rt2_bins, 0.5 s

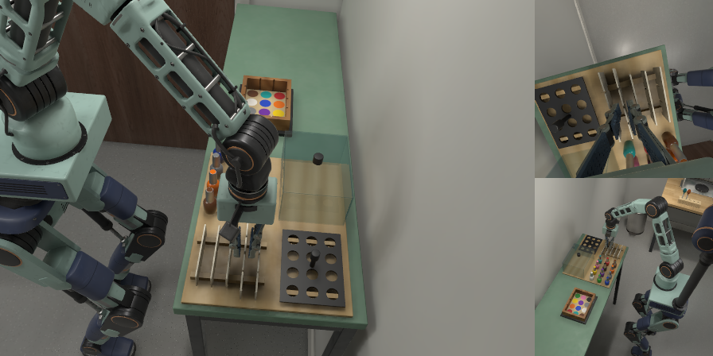R 467 -201 68, 0 -1 -100, -100 0 0, 16. Camera 482 -634 779, 2 65 -76, 100 5 7

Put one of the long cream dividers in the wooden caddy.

0 128 128 116 129 128 127 225
